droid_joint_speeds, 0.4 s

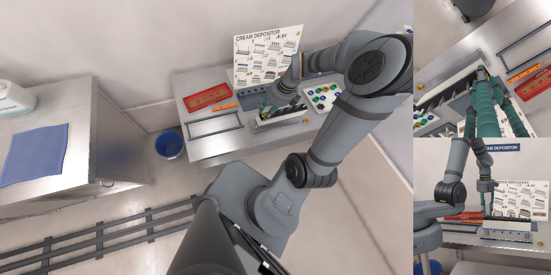R joints 6 -43 20 119 -13 48 144, 463 173 146, 0 0 -100, -87 49 0, 36. Torso joints 738. Base. Camera -15 202 766, 29 21 -93, 59 -81 0

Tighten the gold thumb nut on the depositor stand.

[0.24, -0.32, 0.07, -0.13, -0.03, 0.07, -1.88, 0.72, -0.001, 0.000, 0.000, 0.000]
